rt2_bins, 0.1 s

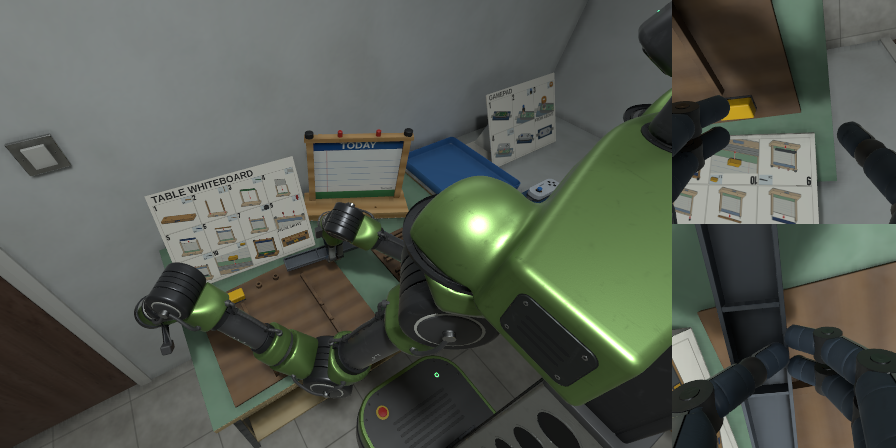R 486 165 90, 7 -1 -100, -99 13 -7, 0, tips 0 -5 143, 12 9 146, -12 9 146. L 441 574 162, 30 -15 -94, 31 95 -6, 72, tips 0 45 146, 12 -44 147, -12 -44 147. Base. Camera -45 468 874, 58 -35 -73, -51 -86 1

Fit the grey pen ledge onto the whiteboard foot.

0 134 111 130 129 128 122 254 128 128 128 128 128 128 128 128 128 128 128 128 128 128 128 108 128 128 128 128 128 128 128 128 128 128 128 128
